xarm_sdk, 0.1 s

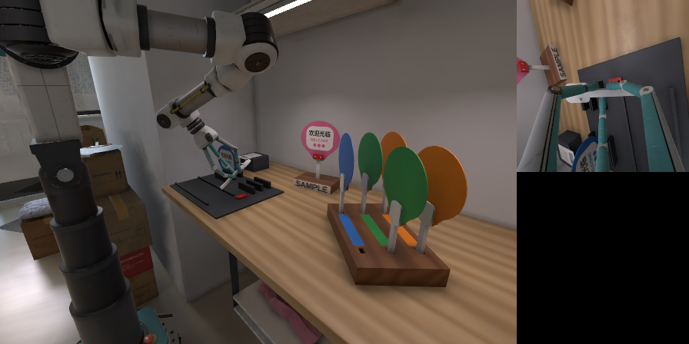R 485 -80 932, 48 -29 -83, -54 64 -54, 20, tips 0 -16 199, 13 7 199, -16 9 200. Base. Camera 5 -786 1209, 61 73 -31, 76 -65 -4
arm.set_servo_cartesian([484.9, -80.0, 931.9, -146.7, 8.5, -134.3])
arm.set_gripper_position(97)
arm.move_thumb(0.0, -15.9, 199.0)
arm.move_index(13.3, 6.7, 199.1)
arm.move_middle(-16.1, 8.6, 200.1)
base.move(0.0, 0.0, 0.0)

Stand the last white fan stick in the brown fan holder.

arm.set_servo_cartesian([496.3, -169.1, 936.1, -135.2, 12.9, -136.7])
arm.set_gripper_position(85)
arm.move_thumb(0.0, -15.4, 199.0)
arm.move_index(12.4, 7.3, 198.9)
arm.move_middle(-12.1, 7.1, 199.0)
